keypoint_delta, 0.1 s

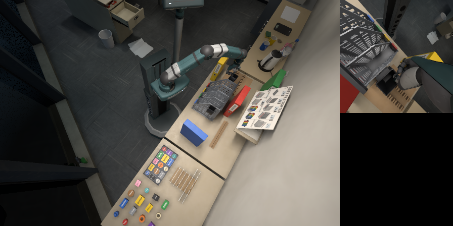R 626 1194 851, 54 78 -30, -66 62 42, 0, tips 20 60 114, 23 70 99, 5 73 105. Base. Camera 2286, 3 93 36, 100 -3 0

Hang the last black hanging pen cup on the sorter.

R498502499t501508494i500499501m501499500 B500500500
